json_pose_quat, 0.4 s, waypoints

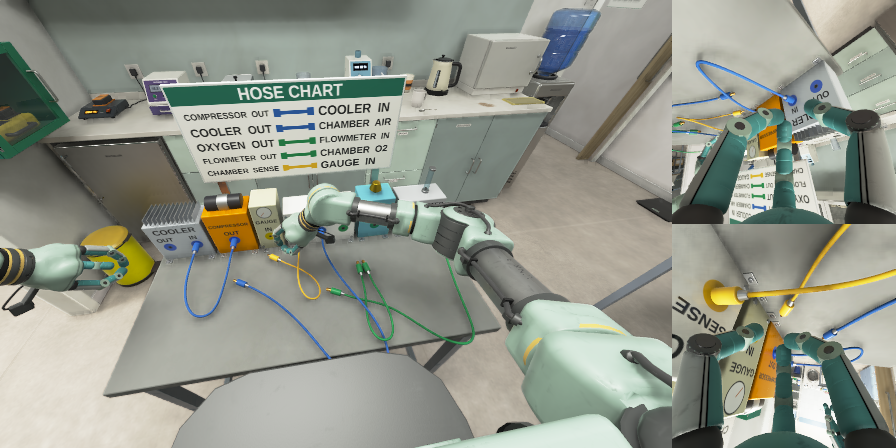R 583 71 947, 28 52 -81, -77 62 12, 18, tips 0 -34 146, 8 4 147, -7 4 147. L 497 432 1028, 52 -30 -80, 33 93 -13, 18, tips 0 34 147, 8 -4 147, -8 -4 147. Base. Camera 107 -9 1485, 70 -11 -70, -15 -99 0
{"right": {"position": [0.583, 0.071, 0.947], "rotation": [0.248, -0.394, 0.865, 0.185], "gripper": 0.018, "thumb": [0.000, -0.034, 0.146], "index": [0.008, 0.004, 0.147], "middle": [-0.007, 0.004, 0.147]}, "left": {"position": [0.497, 0.432, 1.028], "rotation": [0.294, 0.141, 0.939, -0.113], "gripper": 0.018, "thumb": [0.000, 0.034, 0.147], "index": [0.008, -0.004, 0.147], "middle": [-0.008, -0.004, 0.147]}, "base": [0.000, 0.000, 0.000]}

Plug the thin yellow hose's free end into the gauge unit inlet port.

{"right": {"position": [0.590, 0.114, 0.922], "rotation": [0.246, -0.419, 0.853, 0.191], "thumb": [0.000, -0.035, 0.147], "index": [0.007, 0.004, 0.146], "middle": [-0.007, 0.004, 0.146]}, "left": {"position": [0.498, 0.434, 1.028], "rotation": [0.294, 0.142, 0.939, -0.112], "gripper": 0.017, "thumb": [0.000, 0.034, 0.146], "index": [0.007, -0.004, 0.146], "middle": [-0.007, -0.004, 0.146]}}
